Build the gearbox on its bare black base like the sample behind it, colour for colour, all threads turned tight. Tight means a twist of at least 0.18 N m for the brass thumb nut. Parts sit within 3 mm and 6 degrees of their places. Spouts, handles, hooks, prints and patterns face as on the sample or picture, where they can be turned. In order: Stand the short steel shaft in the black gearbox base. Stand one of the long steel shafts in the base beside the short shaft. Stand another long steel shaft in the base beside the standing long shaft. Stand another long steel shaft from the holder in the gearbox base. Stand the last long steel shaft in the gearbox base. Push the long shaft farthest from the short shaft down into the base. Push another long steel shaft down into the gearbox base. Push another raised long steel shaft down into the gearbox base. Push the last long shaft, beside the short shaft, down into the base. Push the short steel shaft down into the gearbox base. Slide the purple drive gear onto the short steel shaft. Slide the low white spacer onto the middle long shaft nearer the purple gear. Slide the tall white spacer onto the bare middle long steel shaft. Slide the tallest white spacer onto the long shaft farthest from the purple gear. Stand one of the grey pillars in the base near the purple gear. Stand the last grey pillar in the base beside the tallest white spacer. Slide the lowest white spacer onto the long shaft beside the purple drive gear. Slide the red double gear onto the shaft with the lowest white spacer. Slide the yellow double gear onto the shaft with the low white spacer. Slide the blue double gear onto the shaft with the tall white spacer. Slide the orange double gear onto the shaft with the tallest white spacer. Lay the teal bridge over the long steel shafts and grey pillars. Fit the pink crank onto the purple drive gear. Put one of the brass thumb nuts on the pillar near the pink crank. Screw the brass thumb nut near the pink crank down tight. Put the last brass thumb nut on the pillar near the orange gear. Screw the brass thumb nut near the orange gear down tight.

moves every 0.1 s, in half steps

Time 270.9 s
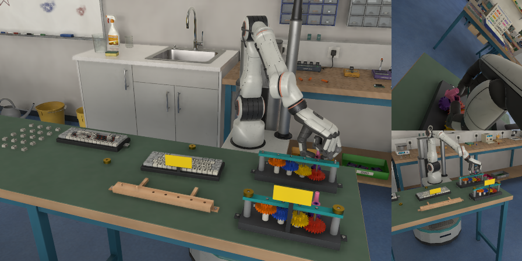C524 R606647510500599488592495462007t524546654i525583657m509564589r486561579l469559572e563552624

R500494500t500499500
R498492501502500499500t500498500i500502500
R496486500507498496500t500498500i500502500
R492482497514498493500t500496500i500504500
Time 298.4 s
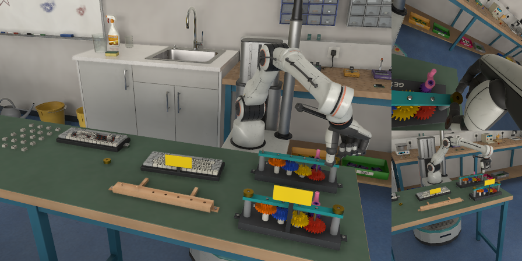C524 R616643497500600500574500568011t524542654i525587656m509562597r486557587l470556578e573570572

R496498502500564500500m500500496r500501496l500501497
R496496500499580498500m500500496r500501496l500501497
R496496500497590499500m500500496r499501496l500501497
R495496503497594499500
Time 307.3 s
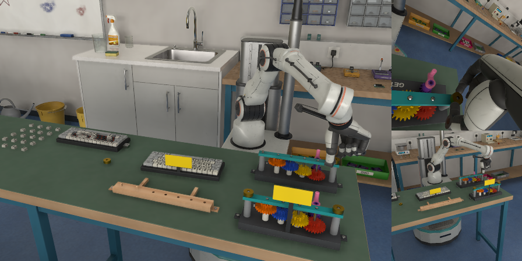C524 R616643497500600501573499568010t524543654i525586656m509562598r486557588l470556579e573571571

R497496499498562501500m500500496r500501496l500501497
R496496500499580498500t501509497m500500496r500501496l500501497
R496496500499590498500m500500496r500501496l500501497
R494496501497594499500m500500496r499501496l500501497
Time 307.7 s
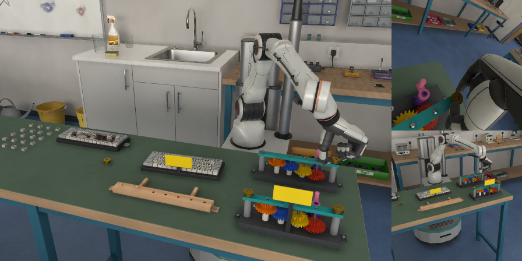C524 R615643497499600502598501520010t524543654i525586656m509562593r486558583l470558575e568562585

R494496501495592498500
R495496503495588498500i501491497m500502498r499502498l500501498
R495496503496578500500
R495496503496566500500
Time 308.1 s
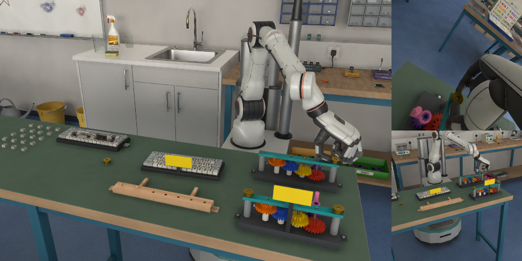C524 R615643496500600502590501457010t524543654i525586656m509563590r486559580l469559572e566554605

R495496503496560500500m500501499r500502499
R495498503496558500500
R495498503496552502500
R496498504498546501500
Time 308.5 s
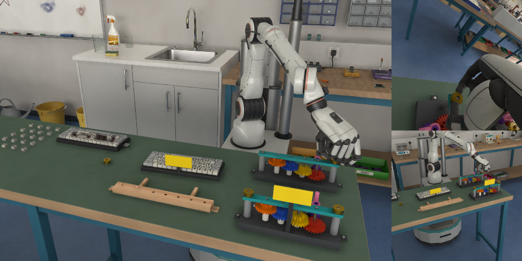C524 R614643496500600501564501423011t524544654i525587656m509564589r486561579l469559572e565552616

R496498504498544501500
R496498504498544501500
R496498504498542501500
R496498504499544503500
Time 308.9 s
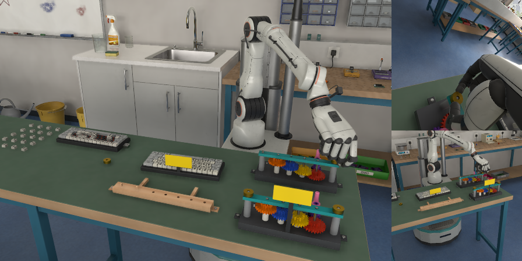C524 R614643497501600501535500406011t524544654i525587656m509564589r486561579l469559572e564552621

R496498504499544503500
R496498504499544503500
R496498504498542501500
R496498504500548500500
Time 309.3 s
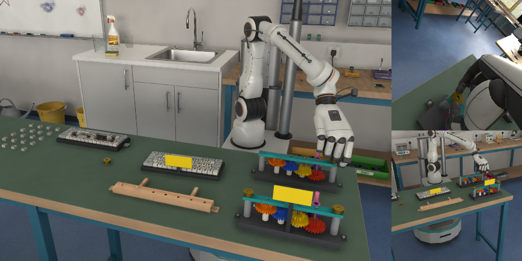C524 R614643497501600500503500400011t524544654i525587656m509564589r486561579l469559572e564552621

R496498506501560502500
R496498506499568503500
R496498506499576503500
R496498506501586502500
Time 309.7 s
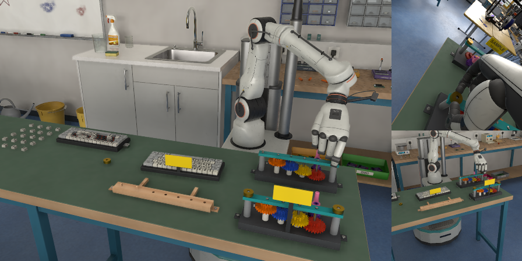C524 R614643497501600499454500411011t525544654i525587656m509564589r486561579l469559572e569553615

R498498505503594501500
R498498505503594501500
R501498506504596503500
R501498506504594503500
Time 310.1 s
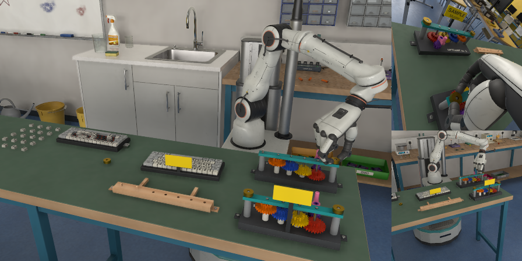C524 R614643498500600499406500465011t525543655i525586656m509564589r486561579l469559572e582559598

R500498504503592501500
R500498504502588499500
R500498504504584498500
R502498504504572498500
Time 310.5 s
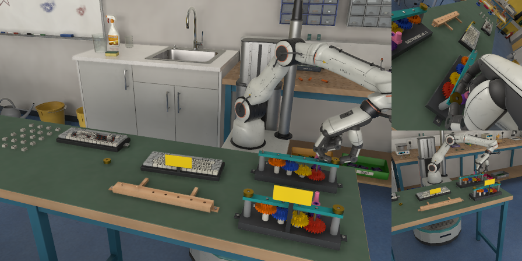C524 R614643498500600499405500531011t524542655i525586656m509564589r486561579l469559572e591570580

R502498504502540499500
R500498504
hold
hold
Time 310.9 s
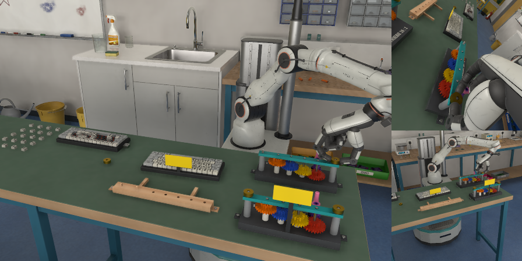C524 R615643498500600500412500548011t524543655i525586656m509564589r486561579l469559572e592573576

R498498505502494499500t500506498i501494498
R498496505500492500500t500501499i500499499
R498496505500490500500t500499500i500501500
R500498504500484500500t500499500i500501500
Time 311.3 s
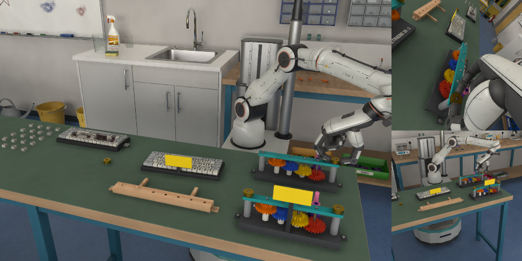C524 R615643498500600500410500544013t524541655i525587657m509564589r486561579l469559572e592572577

R497498504500458500500t500499500i500502500
R495498503500430500500t500498500i500502500
R495496503499416498500t499496500i499506500m500499504r500499502l500499502
R496496502497408499500m500499508r500495505l501497507
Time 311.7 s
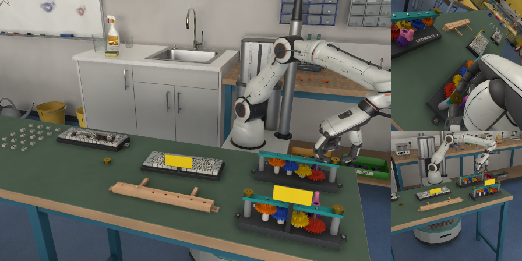C524 R614643498500600501400500500017t524539655i525590657m509564590r486561580l469559572e588565587

R496496502497406499500t499499500m500499508r500497508l501498505
R496498502497402499500t500502500m500500509r500499505l502497505
R496498502497400499500m500499507r500500503l501499506
R496496502497402499500m500499506r500500503
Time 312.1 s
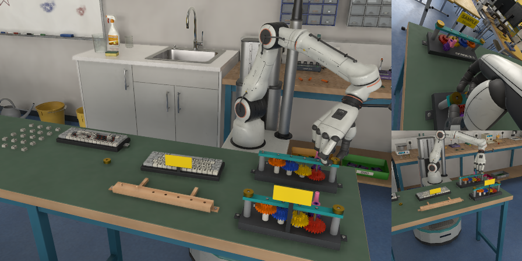C524 R614643498500600502425501433018t524539655i524594657m509563602r486557588l470555580e576555605

R498496501497404499500t500501500i500499500m500500503r500500503l500501504
R498496501496416497500m500500502r500500503
R498498501496428497500r500500503
R498498501496434497500r500500503
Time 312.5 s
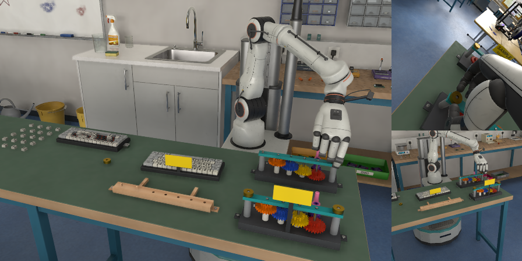C524 R614643497499600502480501402017t524539655i524594657m509562605r486557592l470556584e567552618

R498498501496442497500
R497496499498452496500
R497498499498456496500
R498498501499456498500
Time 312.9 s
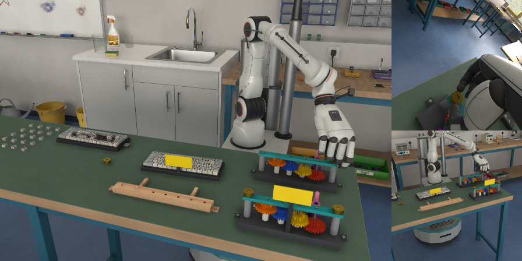C524 R614643497499600501519501402017t524540655i524594657m509562605r486557593l470556584e564552621

R498496501499456498500
R497496499499456498500
R497498499499456498500
R500500500499456498500
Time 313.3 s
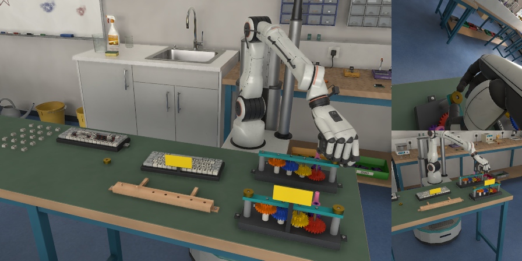C524 R614643497499600501551501414017t524540655i524594657m509562605r486557593l470556584e564552619

R500500500499456498500
R500498500499452498500
R500498500501446497500
R500498500501442497500
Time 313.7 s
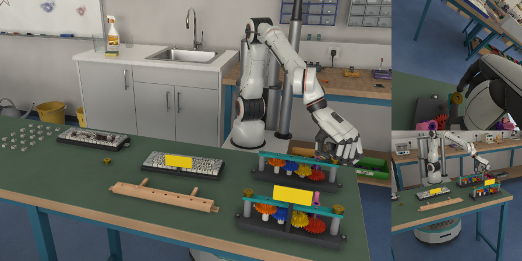C524 R615643496499600500578501438017t524540655i524594657m509562605r486557593l470556584e565553612

R498498501501438497500
R498498501502430499500
R501500502502422499500
R501500502502414499500
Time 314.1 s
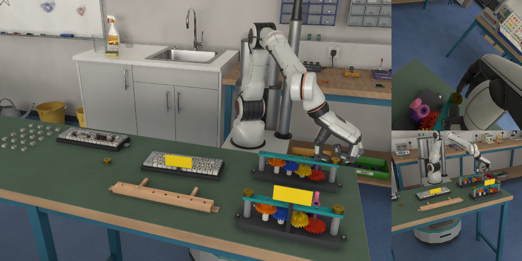C524 R615642496499600499599500486017t524540655i524594657m509562605r486557593l470556584e566556597

R501500502502410499500
R501500502503410501500
R502502504503412501500
R502500504505420502500
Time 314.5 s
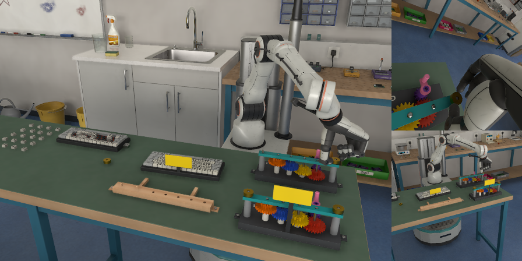C524 R615642497501600498586501550017t524540655i524593657m509562605r486557593l470556584e571566578

R502500504505448502500
R501500502
R497498504503498501500
hold
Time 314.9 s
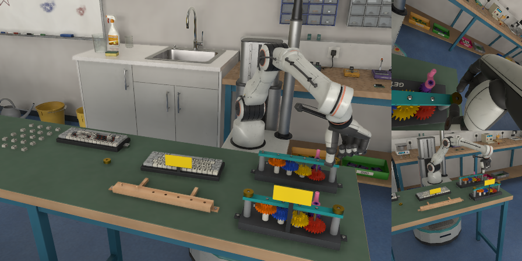C524 R616642497500600500572500569017t524540655i524594657m509562605r486557593l470556584e573571572

hold
Rt500502500i500497500
Rt501505500i501494500
Rt500504500
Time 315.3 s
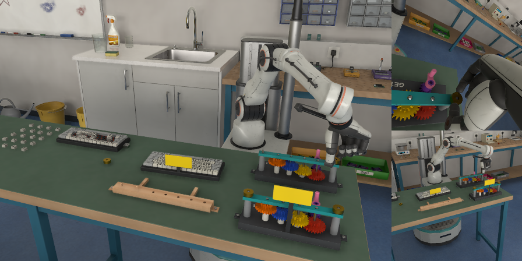C524 R616643497500600500572500569014t524541655i524591657m509562605r486557593l470556584e573571571

R499500503t500499500i501494500
Rt500500499i500498499
Rt501504498i501495497m500500498r500500498l500500498
Rt501509497i501493496m500500495r500500496l501500496
Rt501505498i501496498r500500496l501501496
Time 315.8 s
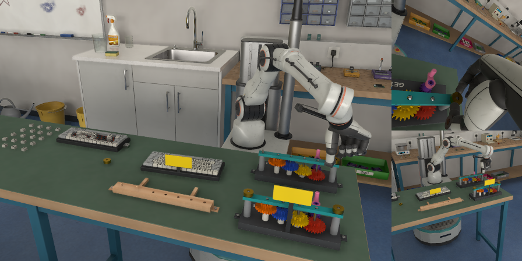C524 R616643497500600501572500569011t524542654i525587656m509562602r486557591l470556582e573571571

Rt500503499i500497499m500500495r500500496l501501496
Rm500500496r500500496l501501497
R499496503498502501500m500500496r500501496l500501497
R498496501498530501500m500500496r500501496l500501497
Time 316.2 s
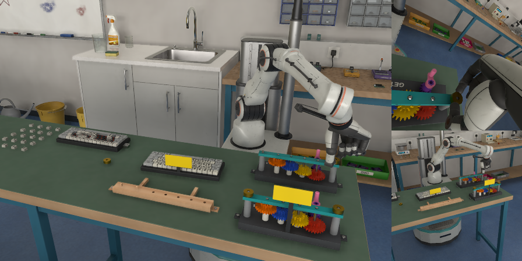C524 R616643497500600500573500568011t524542654i525588656m509562597r486557586l470557578e573571572

R498498501500562500500m500500496r499501496l500501497
R496498500499582498500t501504498i501496498m500500496r499501496l500501497
R496496500497590499500t501505498i501495498m500501496l500501497
R495496503496594497500t501506498i501494498r500502498
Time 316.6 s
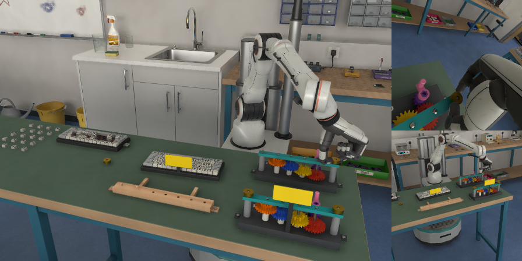C524 R615643496499600502598501519011t525542654i525587656m509562591r486558581l469559574e568562585

R495496503496590497500t501507498m500502498r500502498
R495496503495588498500t501508497i501493497m500501499
R495496503496578500500r499502499
R496496504496566500500t501510497i502490496
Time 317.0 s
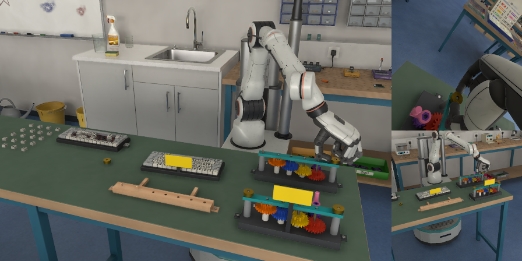C524 R615643496500600502590501457011t525543654i525587656m509564589r486560580l469559573e566554605

R496496504496560500500
R496496504496558500500
R496498504498552501500
R497498504498546501500
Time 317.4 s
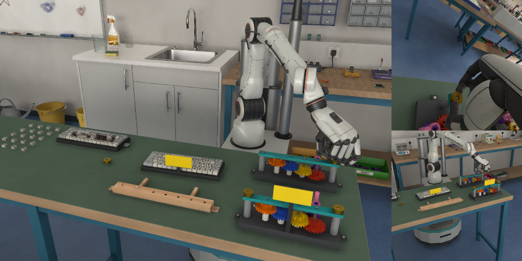C524 R614643496500600501564501423010t525544654i525587656m509564589r485561580l469559572e565552616

R497498504498544501500
R496498504498544501500
R497498504498544501500
R497498504499542503500
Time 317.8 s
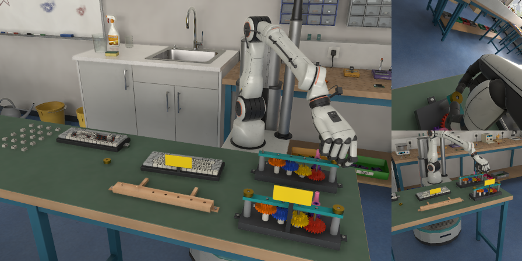C524 R614643497501600501535501406010t525544654i525587656m509564589r485561580l469559572e564552621

R497498504499544503500
R497498504498544501500
R497498504498544501500
R498498505499548503500
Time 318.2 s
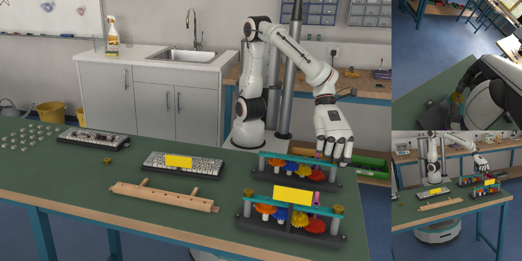C524 R614643497501600500502500400010t525544654i525587656m509564589r485561580l469559572e564552621

R498498505501560502500
R497498504501568502500
R498498505501576502500
R498498505501586502500
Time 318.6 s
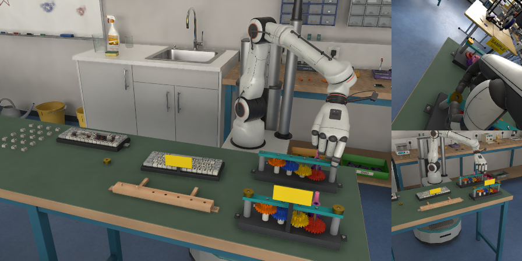C524 R614643497501600500454501411010t526544654i525587657m509564589r485561580l469559572e569553615

R498498505502594504500
R500498504502596504500
R500498504503596501500
R500498504503596501500
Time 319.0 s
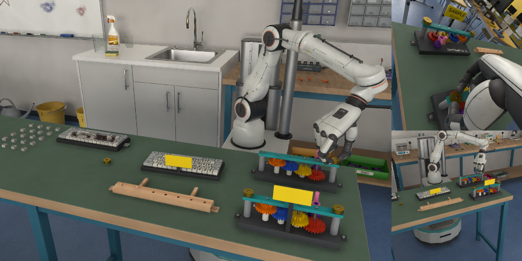C524 R614643498501600499407500464011t526544655i525587656m509564589r485561580l469559572e582558598

R500498504503594501500
R501498502503590501500
R501498502503584501500
R501498502502570499500
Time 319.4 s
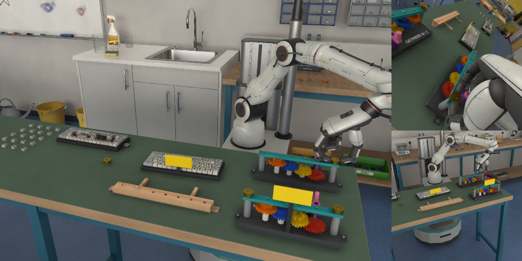C524 R615643498499600499405500531011t526543655i526586657m509564589r485561580l469559572e591570580

R499498503502540499500
hold
R499498503
hold
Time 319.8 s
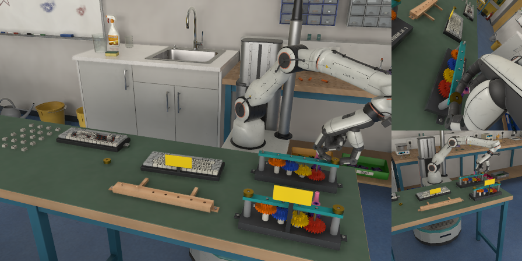C524 R615643498499600500412500548011t525543654i525586656m509564589r485561580l469559572e592573576

Rt500506498i501494498
R497496504499496498500t500501500i500498500
R497496504499492498500t500499500i500501500
R497498504500490500500t500499500
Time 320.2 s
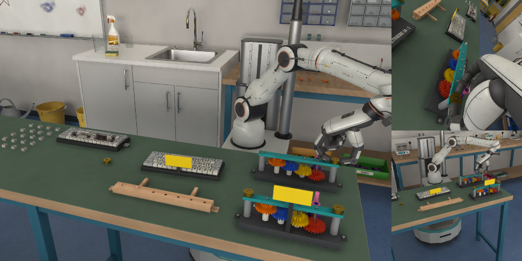C524 R615643498500600500410500544013t526541655i525588657m509564589r485561580l469559572e592572577

R499498503500480500500t500499499i500502499
R496498502500454500500t500498499i500503499
R495498503500428500500t499496500i499504500
R495496503498416501500t499498500i499504500m500499502r500499501l500499501
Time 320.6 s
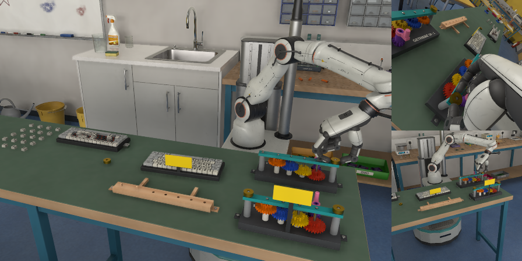C524 R614643498500600501400500506018t525538655i525591656m509564589r485561580l469559573e590567584

R496496502497410499500t499500500m500499506r500497504l501498503
R496496500497404499500m500499508r501497505l501497504
R497496499497402499500t500501500m500500509r500498508l501498507
R498496501497400499500t500501500m500499508r500499507l501499506
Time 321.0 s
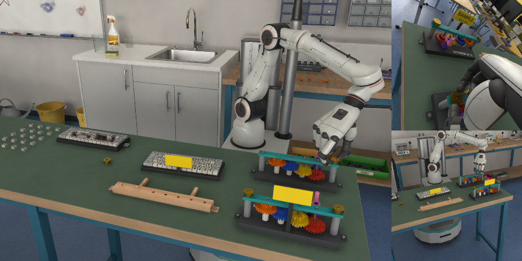C524 R614643498499600502422501438018t524539654i524593656m509563599r486558587l469556579e579557602

R496496500497402499500m500499506r500499506l501500505
R497496499496408497500m500499504r500500503
R497496499496420497500r500500503l500500503
R497496499496430497500
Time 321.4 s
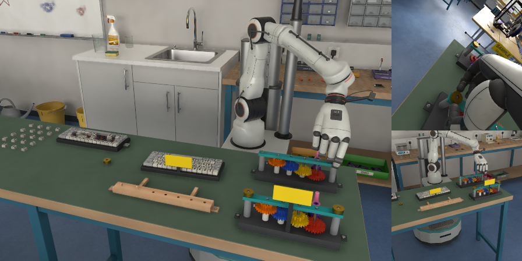C524 R614643497499600502477501403017t524539654i524593656m509561605r486557593l469556584e568552616

R497496499496436497500m500501501
R497496499496444497500r500500501
R497496499498454496500l501500500
R497496499499456498500
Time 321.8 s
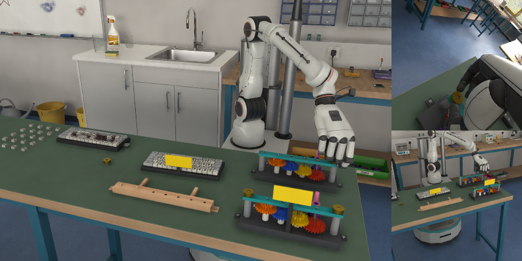C524 R614643497499600501513501401017t524539654i524593656m509562605r486557594l469556584e564552621

R497496499499456498500
R497498499499456498500
R497498499499458498500
R497498499499458498500
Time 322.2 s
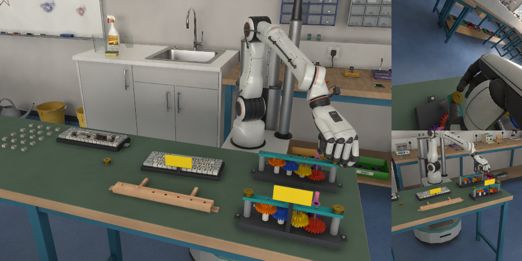C524 R614643497499600500548501412017t524539654i524593656m509562605r486557594l470556584e564552620

R497498499501456497500
R499498498501456497500
R499496498501452497500
R500498500501446497500
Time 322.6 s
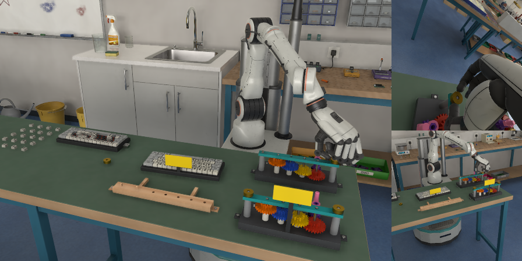C524 R614643496499600500576501435017t524539654i524593656m509562605r486557594l470556584e565553614

R500498500501442497500
R500498500502436499500
R500498500502428499500
R503500501502420499500
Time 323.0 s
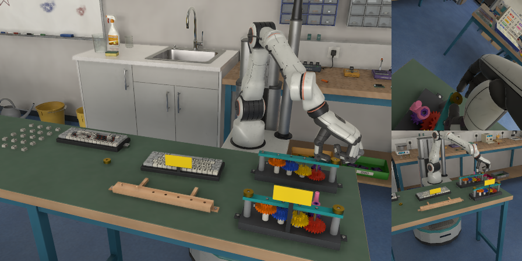C524 R615643496499600499598500481017t524539654i524593656m509562605r486557594l470556584e566555601

R501500502502414499500
R501498502504408500500
R499498503504408500500
R500500504504416500500
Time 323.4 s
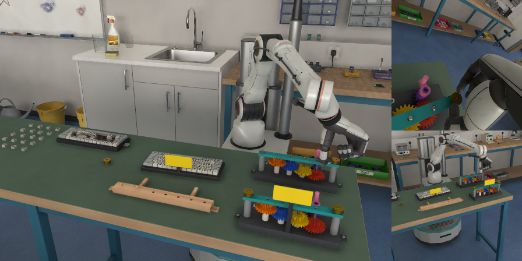C524 R615643497501600498588500547017t524539654i524593656m509562605r486557594l470556584e569564581

R500500504504424503500
R501500502504456503500
hold
R499498503
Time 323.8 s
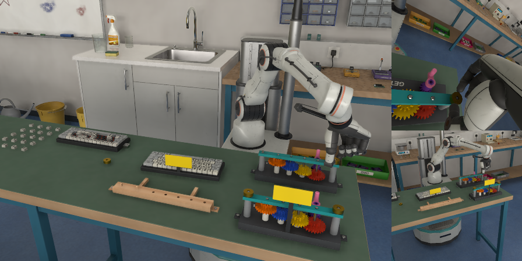C524 R615643497500600499572500569017t524539654i524593656m509562605r486557594l470556584e573570572

hold
Rt500503500i500497500
Rt500505500i501495500
hold
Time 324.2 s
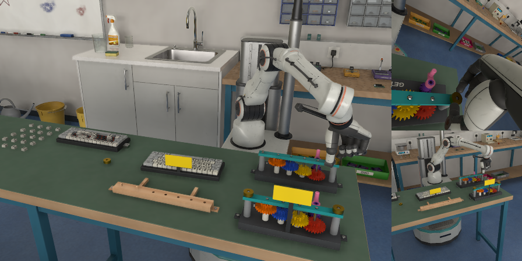C524 R616643497500600500573500569013t524542655i525590656m509562605r486557594l470556584e573571572

Rt500498500i501495500
Rt500499500i499500500
Rt501506497i501494497m500500498r500500498l500500498
R497498504t501515495i502488494m500499495r500500496l501500496
Rt502519493i503484492r500500496
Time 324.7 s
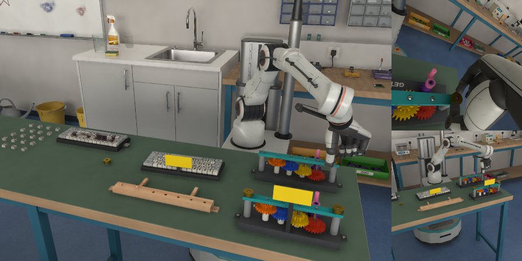C524 R616643497500600500573500569010t524543654i525587656m509562602r486557591l470556582e573571572

Rt502517493m500500495r500500496l501501496
Rt503518493i503484493m500500495r500500496l501501496
R499496503500506500500m500500496r500501496
R499498503500536500500m500500496r500501496l500501497
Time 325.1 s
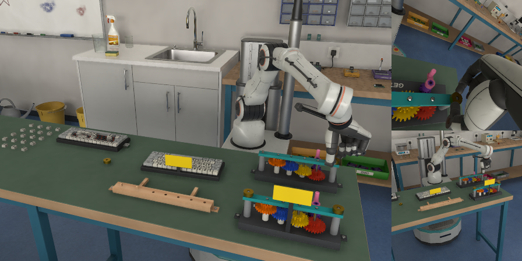C524 R616643497500600500576500565009t524544654i526586656m509561596r486557586l470557577e573570572

R496498502500568500500i503484492m500500496r500501496l500501497
R496498502499584498500m500500496r499501496l500501497
R496498502497592499500m500501496r499501497l500501497
R495498503496594497500
